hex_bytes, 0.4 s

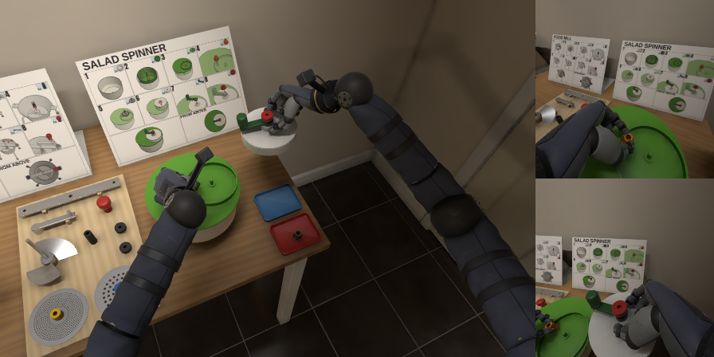R 25 609 605, -57 80 -19, -32 0 95, 16, tips 15 26 124, 15 69 126, 6 45 62, -10 43 56, -22 42 51. L -160 702 497, 28 79 54, 89 1 -46, 3, tips 16 -33 124, 16 -59 125, 7 -45 63, -11 -42 56, -22 -42 51. Base. Camera 856, 3 81 59, 100 -3 0

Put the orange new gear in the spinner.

800800800800800800FAF8008008008008008008008008008008008008008008007F1804822800800800FFF800800800800800800800800800800800800800800800800800800
